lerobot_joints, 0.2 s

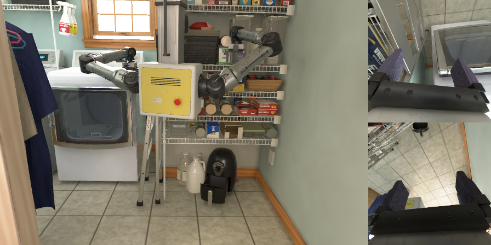R joints 148 48 -122 100 -52 99 -136, 441 -292 1117, 0 0 -100, 0 -100 0, 94. L joints 142 75 -125 109 -73 101 -148, 417 447 977, 0 0 -100, 0 100 0, 94. Torso joints 218. Base. Camera -1341 -435 1201, 93 25 -28, 26 -96 2
{"right_j1.pos": 148.4, "right_j2.pos": 48.3, "right_j3.pos": -121.5, "right_j4.pos": 99.9, "right_j5.pos": -52.3, "right_j6.pos": 99.4, "right_j7.pos": -135.8, "right_grip.pos": 100, "left_j1.pos": 141.6, "left_j2.pos": 74.9, "left_j3.pos": -124.7, "left_j4.pos": 109.2, "left_j5.pos": -73.4, "left_j6.pos": 100.7, "left_j7.pos": -148.1, "left_grip.pos": 100, "t1.pos": 218.1, "forward.pos": 0.0, "left.pos": 0.0, "turn_left.pos": 0.0}

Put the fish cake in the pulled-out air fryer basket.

{"right_j1.pos": 148.5, "right_j2.pos": 48.4, "right_j3.pos": -121.6, "right_j4.pos": 100.3, "right_j5.pos": -52.1, "right_j6.pos": 99.5, "right_j7.pos": -135.6, "right_grip.pos": 100, "left_j1.pos": 141.8, "left_j2.pos": 75.5, "left_j3.pos": -124.7, "left_j4.pos": 109.8, "left_j5.pos": -73.5, "left_j6.pos": 101.0, "left_j7.pos": -147.8, "left_grip.pos": 100, "t1.pos": 218.1, "forward.pos": 27.2, "left.pos": 8.0, "turn_left.pos": -4.4}
